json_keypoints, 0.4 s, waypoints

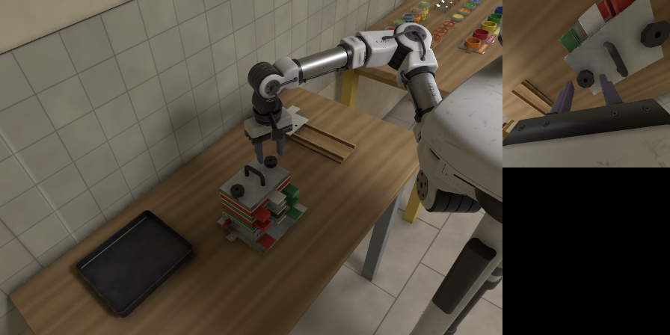R 631 146 184, -1 0 -100, 19 98 0, 48. Base. Camera 53 582 856, 60 -39 -70, -60 -80 -7
{"arm": {"points": [632.1, 146.0, 304.2, 624.7, 112.4, 184.4, 637.6, 179.1, 184.1]}, "base": [0.0, 0.0, 0.000]}

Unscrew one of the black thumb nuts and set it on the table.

{"arm": {"points": [633.8, 144.4, 280.4, 626.6, 110.8, 160.5, 639.3, 177.6, 160.3]}, "base": [-0.2, -0.3, 0.000]}
